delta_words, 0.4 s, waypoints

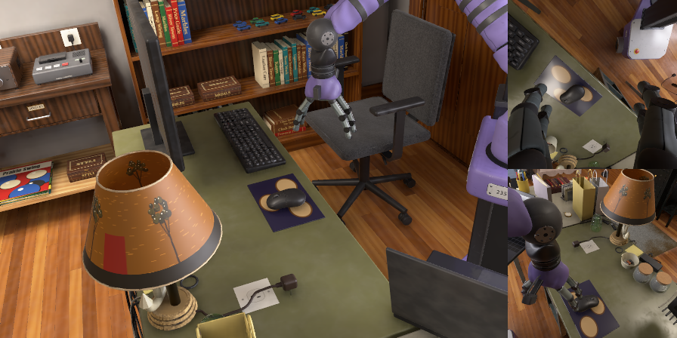R 127 630 1165, 0 100 0, 89 0 -46, 126, tips 18 -74 147, 18 74 147, -18 74 147, -18 -74 147. Camera 844, -5 54 84, 100 10 0

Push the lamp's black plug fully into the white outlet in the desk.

R left 5 down 3 near 19 close 14t500512500i500489500m500489500r500511500
